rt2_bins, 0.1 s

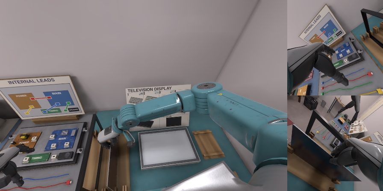R 366 37 196, 0 0 -100, 24 97 0, 0, tips 15 39 125, 24 53 126, 7 53 125. L 375 347 246, 0 0 -100, -100 0 0, 96, tips 15 12 123, 21 -106 124, 4 -106 125. Base. Head -20 45. Camera 96 -28 751, 67 -25 -70, -35 -94 0

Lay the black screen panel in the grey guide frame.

0 128 128 128 128 128 128 255 128 128 128 128 127 128 128 127 129 128 128 128 128 128 128 0 128 128 128 128 128 128 128 128 128 128 128 128 128 128
